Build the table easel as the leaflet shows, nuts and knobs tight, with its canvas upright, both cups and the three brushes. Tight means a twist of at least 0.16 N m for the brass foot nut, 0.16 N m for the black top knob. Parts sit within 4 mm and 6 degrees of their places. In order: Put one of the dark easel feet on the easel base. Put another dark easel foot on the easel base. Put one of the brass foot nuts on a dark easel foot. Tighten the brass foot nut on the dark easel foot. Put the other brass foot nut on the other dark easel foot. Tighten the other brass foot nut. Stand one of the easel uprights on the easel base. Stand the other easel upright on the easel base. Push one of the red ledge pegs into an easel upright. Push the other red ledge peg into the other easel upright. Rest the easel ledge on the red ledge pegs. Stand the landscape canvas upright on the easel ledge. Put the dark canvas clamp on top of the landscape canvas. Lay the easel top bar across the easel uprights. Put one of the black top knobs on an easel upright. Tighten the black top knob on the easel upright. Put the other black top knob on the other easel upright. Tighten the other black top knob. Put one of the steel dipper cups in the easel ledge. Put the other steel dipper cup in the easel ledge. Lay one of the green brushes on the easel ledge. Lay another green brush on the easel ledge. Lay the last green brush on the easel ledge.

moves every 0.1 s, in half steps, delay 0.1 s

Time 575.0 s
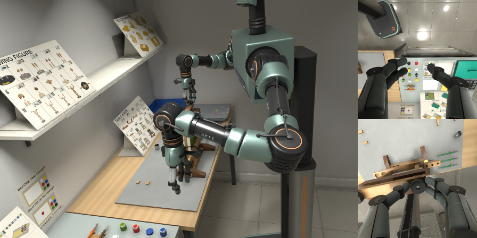C525 R490657632500600501527499596031t500475646i512524646m488524647e556620670 L477644434500600499465499406040t500529645i512471647m488472646e550608409

R505498502500384500500
R505498502500386500500
R503498501500386500500
R503498501502386499500
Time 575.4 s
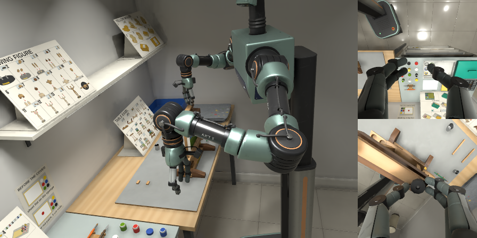C525 R490657632499600501457499590031t500475646i512524646m488524647e557617672 L477644434500600500465499406040t500529645i512471647m488472646e550608409

R503498501502386499500
R503498501500388500500
R503500503499386498500
R503500503500386500500
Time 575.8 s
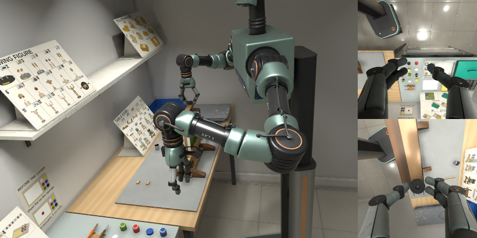C525 R490657632499600501404499530031t500475646i512524646m488524647e557617672 L477644434500600499465499406040t500529645i512471647m488472646e550608409

R503498503500386500500
R503498503502386499500
R503498501502386499500
R503498501500386500500
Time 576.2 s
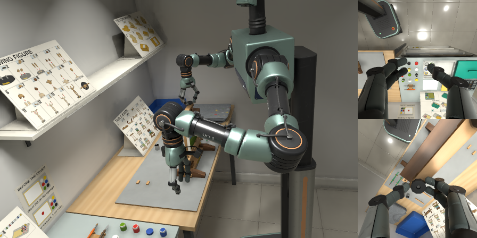C525 R490657632500600501414500449031t500475646i512524646m488524647e557616672 L477644434499600499465499406040t500529645i512471647m488472646e550608409

R501498502500386500500
R502498504500386500500
R503498501500386500500
R503498501502384499500
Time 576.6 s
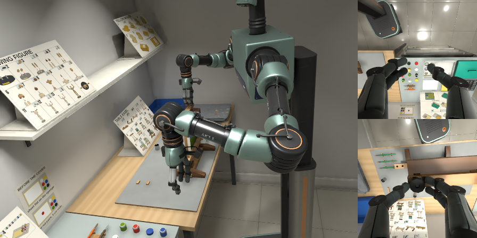C525 R490657633499600500488500401031t500475646i512524646m488524647e557615673 L477644434500600500465499406040t500529645i512471647m488472646e550608409

R502500499502384499500
R500500500500388500500
R500498500500386500500
R503498501500388500500
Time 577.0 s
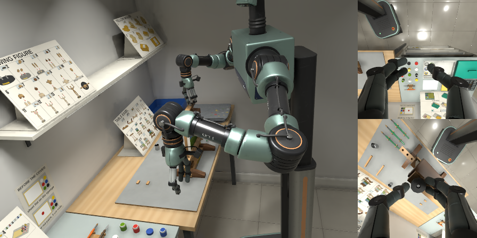C525 R490657632500600500558500419031t500475646i512524646m488524647e556617672 L477644434500600499465499406040t500529645i512471647m488472646e550608409

R502498499500388500500
R504498498502388499500
R504498498502384499500
R504498500500394500500t500504500i500496500m500495500
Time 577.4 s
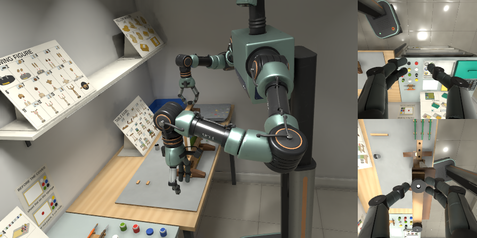C525 R490657632500600500599500487031t500475646i512524646m488524647e556619671 L477644434500600499465499406040t500529645i512471647m488472646e550608409

R503500501500434500500t500505500i500495500
R503500501500474500500t500501500i500499500m500498499
Rt500504498i500497499m500496498
Rt500509497i500494498m500494498
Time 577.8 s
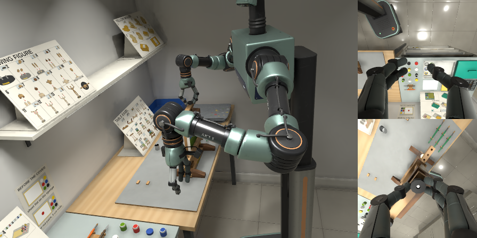C525 R490657632500600501593500537026t500478646i512521647m488520647e556619670 L477644434500600500465499406040t500529645i512471647m488472646e550608409

Rt500511497i500493498m500493498
Rt500511496i500492497m500492497
hold
Ri500491498m500491498
R503498501500506500500t500509497m500492498
R503498501498546501500
R503498501499588503500
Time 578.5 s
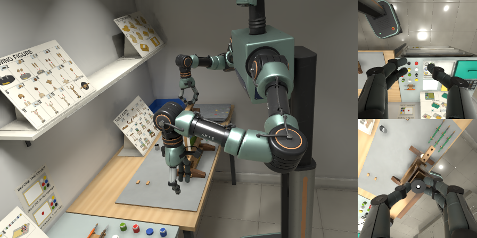C525 R490657632500600501593500536022t500480645i512520646m488519646e556620670 L477644434500600500465499406040t500529645i512471647m488472646e550608409

R503498503501610502500i500492498
R503498503500614500500t500509497i500493498m500493498
R503498503498616501500t500508497m500494498
R503498503498614501500i500494498
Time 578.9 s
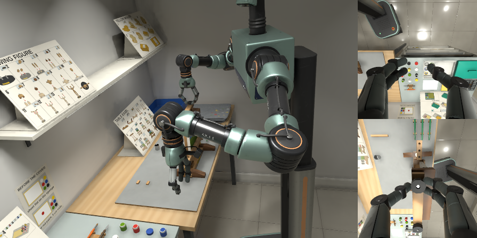C525 R490657632500600500590500456023t500480645i512520646m488519646e556617672 L477644434500600499465499406040t500529645i512471647m488472646e550608409

R503498503498614501500
R503498503500614500500
R504498500500612500500
R504498500500614500500
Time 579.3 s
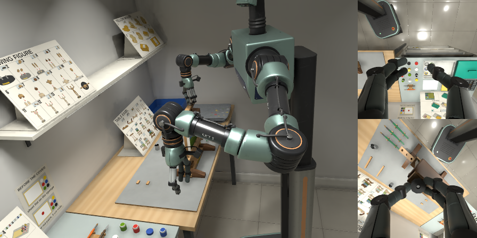C525 R490657633500600500538500407023t500480645i512520646m488519646e557616672 L477644434500600500465499406040t500529645i512471647m488472646e550608409

R504498500498614501500
R504498500498616501500
R504498500500614500500
R504498500500612500500
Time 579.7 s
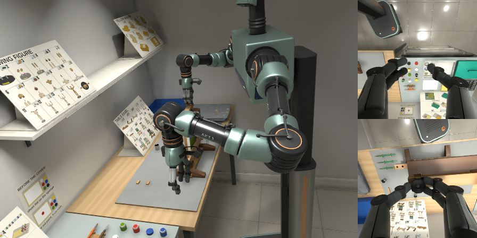C525 R490657632499600500457500410023t500480645i512520646m488519646e557615673 L477644434500600499465499406040t500529645i512471647m488472646e550608409

R504498498500614500500
R504498498498616501500
R504498498498616501500
R504498500500614500500
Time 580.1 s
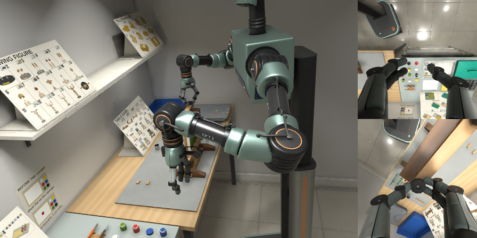C525 R490657632499600500405499470023t500479645i512520646m488519646e557615673 L477644434500600499465499406040t500529645i512471647m488472646e550608409

R504498498500614500500
R502498499498614501500
R502498499498614501500
R503498501500614500500
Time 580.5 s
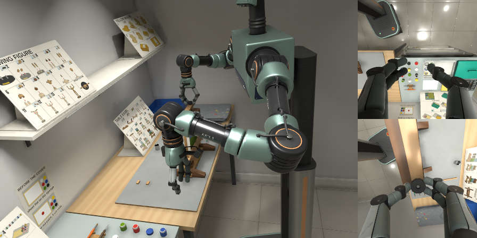C525 R490657632499600500413499550023t500479645i512520646m488519646e557616672 L477644434500600499465499406040t500529645i512471647m488472646e550608409

R502498499500612500500
R500498500500614500500
R501498502498614501500
R503498501498612501500
